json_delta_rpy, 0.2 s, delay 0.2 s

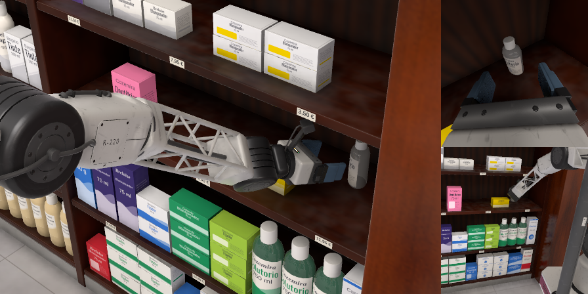R 1046 196 99, 95 -18 -27, -19 -98 0, 82. Camera 120 -687 1036, 48 66 -58, 80 -60 -2

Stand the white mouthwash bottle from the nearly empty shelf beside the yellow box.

{"arm": {"position": {"x": 5.0, "y": -0.3, "z": -1.6}, "rotation": {"roll": 0.2, "pitch": 0.2, "yaw": 0.6}, "grip": 0.82}}
